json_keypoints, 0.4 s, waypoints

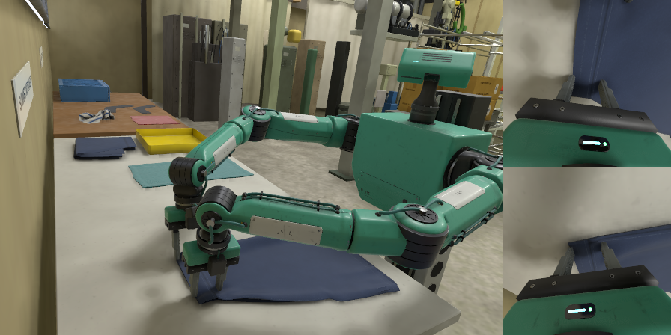R 765 -69 19, 1 16 -99, -100 5 0, 53. L 773 72 18, -1 -15 -99, -100 5 0, 47. Base. Camera 1024 638 513, -48 -81 -32, -87 48 9
{"right": {"points": [763.8, -88.0, 137.9, 801.4, -70.4, 19.6, 728.7, -67.0, 19.3]}, "left": {"points": [774.0, 90.1, 136.3, 739.7, 73.3, 17.6, 807.0, 70.3, 17.7]}, "base": [0.0, 0.0, 0.000]}

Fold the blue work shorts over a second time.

{"right": {"points": [759.9, -88.5, 135.2, 791.2, -70.8, 16.9, 731.4, -68.0, 16.6]}, "left": {"points": [770.9, 90.6, 132.4, 742.1, 74.0, 13.8, 797.0, 71.5, 13.6]}, "base": [-0.4, 0.1, -0.001]}
